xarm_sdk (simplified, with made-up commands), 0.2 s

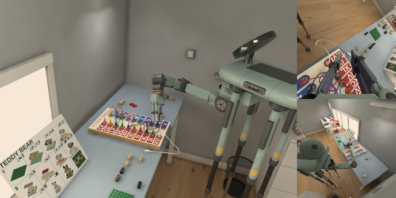R 375 464 962, -51 38 -77, 8 92 39, 26. Base. Camera -531 1322 1749, 67 -57 -47, -62 -78 7
arm.set_servo_cartesian([375.5, 463.7, 962.1, 152.9, -30.1, -170.8])
arm.set_gripper_position(186)
base.move(0.0, 0.0, 0.0)

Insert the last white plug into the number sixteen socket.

arm.set_servo_cartesian([366.9, 479.7, 963.1, 154.9, -22.9, -165.7])
base.move(0.1, 0.2, 0.0)
